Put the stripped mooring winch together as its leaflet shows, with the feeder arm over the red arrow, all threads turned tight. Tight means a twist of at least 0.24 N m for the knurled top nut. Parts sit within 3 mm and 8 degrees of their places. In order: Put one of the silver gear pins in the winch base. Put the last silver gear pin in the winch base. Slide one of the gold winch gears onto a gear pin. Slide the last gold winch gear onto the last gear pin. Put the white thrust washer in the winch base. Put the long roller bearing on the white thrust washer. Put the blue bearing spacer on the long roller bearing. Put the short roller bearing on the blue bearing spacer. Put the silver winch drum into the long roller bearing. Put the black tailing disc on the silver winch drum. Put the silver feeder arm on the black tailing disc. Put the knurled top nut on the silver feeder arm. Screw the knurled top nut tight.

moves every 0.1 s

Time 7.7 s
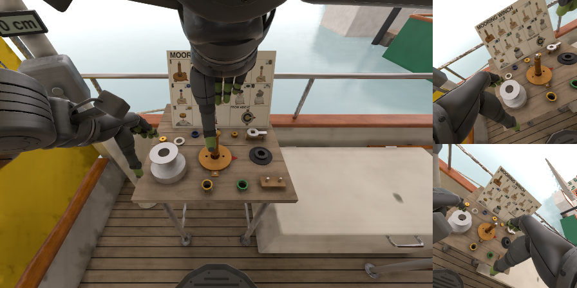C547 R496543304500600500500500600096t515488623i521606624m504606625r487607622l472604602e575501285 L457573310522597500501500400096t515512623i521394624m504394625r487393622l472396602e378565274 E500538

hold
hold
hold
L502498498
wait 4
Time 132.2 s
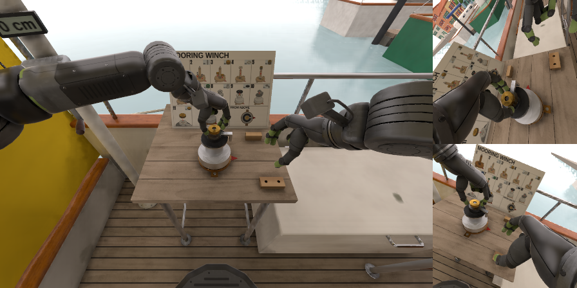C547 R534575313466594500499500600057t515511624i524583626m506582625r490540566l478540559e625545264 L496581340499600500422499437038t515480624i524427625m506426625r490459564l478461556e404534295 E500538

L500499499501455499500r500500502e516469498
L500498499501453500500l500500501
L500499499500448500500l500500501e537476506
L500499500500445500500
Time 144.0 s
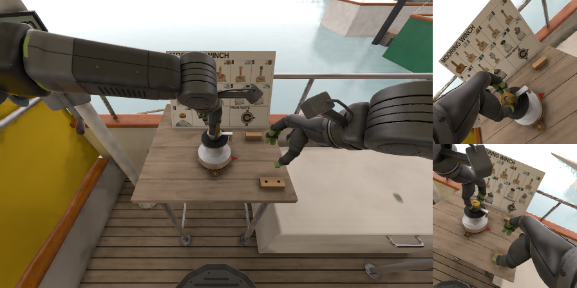C547 R534575313466594500499500600057t515511624i524583626m506582625r490540566l478540559e625544264 L496582340499600500478499402028t515477624i524434625m506434625r491460565l479461558e418517294 E500538

L500499498500551499500t502470490i497517494m500514494
L500498498500545499500t503470490i497518494m500515494r499500497l501500498
L500498499500543499500r500500497l501499498
L500498498501542500500l501499498
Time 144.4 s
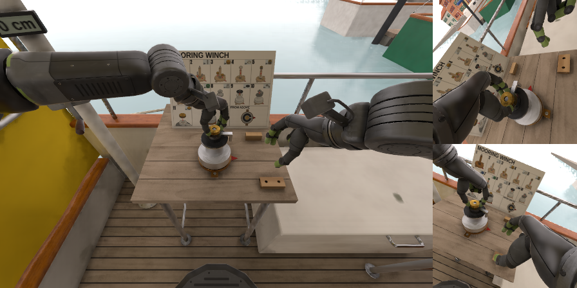C547 R534575313466594500499500600057t515511624i524583626m506582625r490540566l478540559e625544264 L496582340500600499428499431027t514476624i524434625m506434625r490460561l479460556e406527293 E500538

L499498498501543500500r500500497l500500498e496545511
L499499498500543500500e504553514
L498499499500546500500t504470490r500499497l500500498
L498499498500549500500
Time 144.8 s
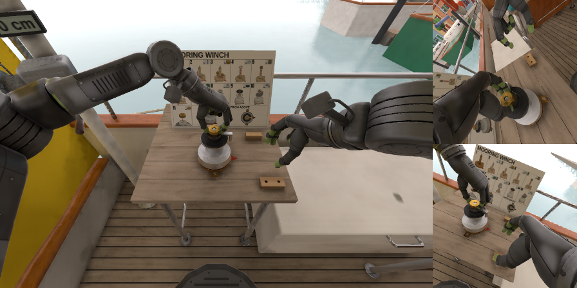C547 R534575313466594500499500600057t515511624i524583626m506582625r490540566l478540559e625544264 L496582340500600500400500497027t515476624i524434625m506434625r491460558l479460553e408545298 E500538

L498499498500553500500
L498499499500557500500t504471490i497518494r499499499l500499499e550505516
L498499499500548500500
L498498498500525500500
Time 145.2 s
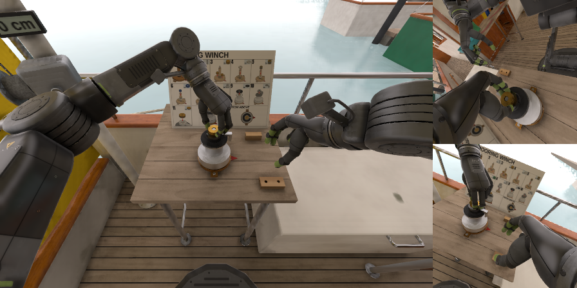C547 R534575313466594500499500600057t515511624i524583626m506582625r490540566l478540559e624544264 L496582340500600500419500559027t515476624i524434625m506434625r490459557l479459552e425549304 E500538

Lt504470490r500499499l500499499
hold
hold
L499499499500500500500
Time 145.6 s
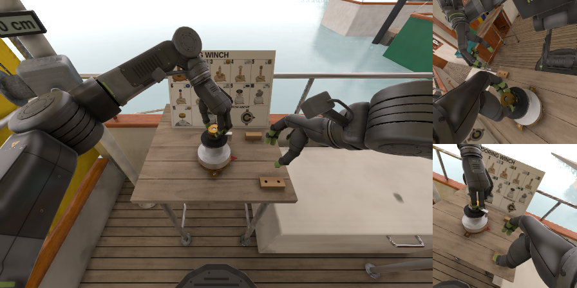C547 R533575313466594500499500600057t515511624i524583626m506582625r490540566l478540559e624544264 L496582340500600500423500564027t515476624i524434625m506434625r490458556l478458551e427549305 E500538

hold
hold
hold
L499499499500500500500
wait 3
L498499499501498500500t503478494i498513496m499510496r500499500
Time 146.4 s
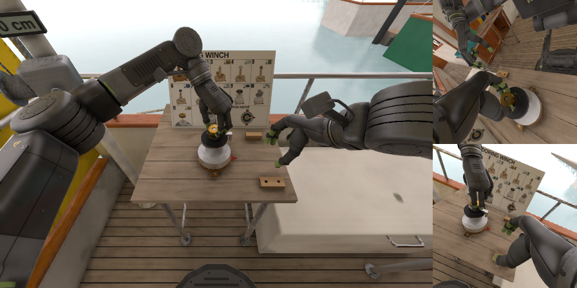C547 R534575313466594500499500600057t515511624i524583626m506582625r490540566l478540559e625544264 L496582340500600499423501564027t515476624i524434625m506434625r490458556l478458551e427549305 E500538

L498498499501493500500t501494499i499504499m500503499r500499500
L498499499501474501500t500501500i500499500m500499500r500501500
L498499499500455500500t500501500i500499500m501499500r500501500e456498488
L498499499500446499500t501501500i500498500m500498500
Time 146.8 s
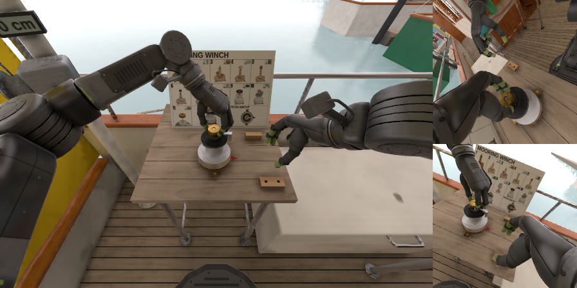C547 R533575313466594500499500600057t515511624i524583626m506582625r490540566l478540559e624544264 L496582340499600500406499534031t514478624i525432626m506432625r490458556l478458551e417548303 E500538

L499499500501447499500t501502500i500498500m500498500e461482483
L499499500501450499500t501504500i499495500m500496500r500500502l500501501
L499499500500454499500t500502500i499495500r500500504l500502504
L500499499500455499500r500501503l500501503e493472491
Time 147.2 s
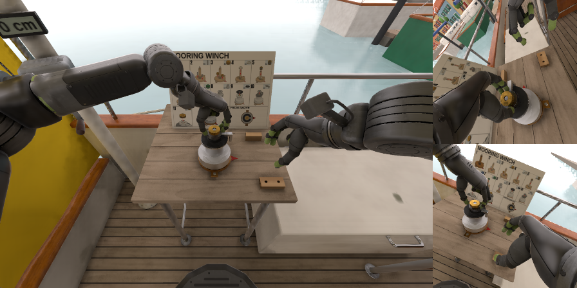C547 R534576313466594500499500600057t515511624i524583626m506582625r490540566l478540559e625545264 L496582340500600500411500455039t515481624i524427626m506427625r490458559l478460553e405541297 E500538

L500498499500456500500t500499500i500499500r500501506l501501505
L500498499500456500500e511469497
L500498499501455499500t500499500i500501500r500501504l500500503e518470499
L500498499501451500500r500500502l500500502
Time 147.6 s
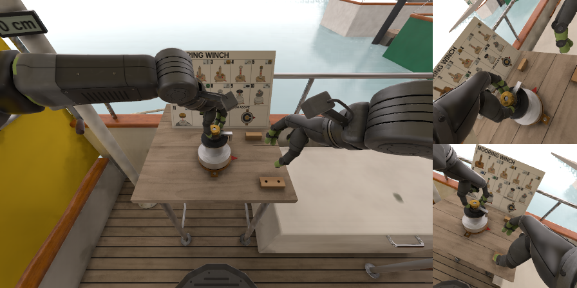C547 R534575313466594500499500600057t515511624i524583626m506582625r490540566l478540559e625544264 L496582340500600500457500410038t515480624i524427626m506427625r490460564l478460558e408527295 E500538

L500498500500446500500r500500502l500500502e539475506
L500499500500442500500
L499499500500440500500
L499499499500439500500e557494508
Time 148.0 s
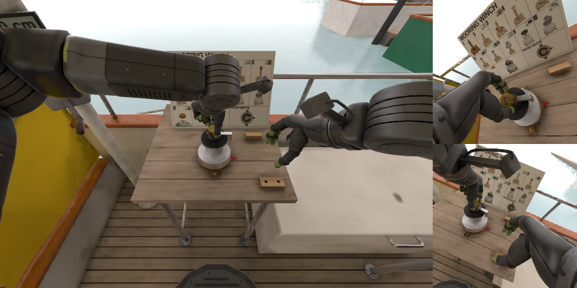C547 R534576313466594500499500600057t515511624i524583626m506582625r490540566l478540559e625545264 L496582341501600500538500408038t515480624i524427626m506427625r490460566l478460559e426520298 E500538

L499499499500440500500t500499500
L499499498500459501500
L499499497499482501500
hold
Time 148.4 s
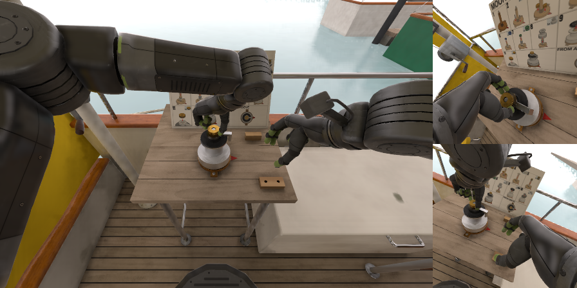C547 R533575313466594500499500600057t515511624i524583626m506582625r490540566l478540559e624544264 L495582341500600501577501436038t515480624i524427626m506427625r490460566l478460559e440520299 E500538

hold
L499499499500514500500i500503500m500502500e491496498
L500500499500529500500i500506500m500505500
L499499499500536500500i500506500m500505500
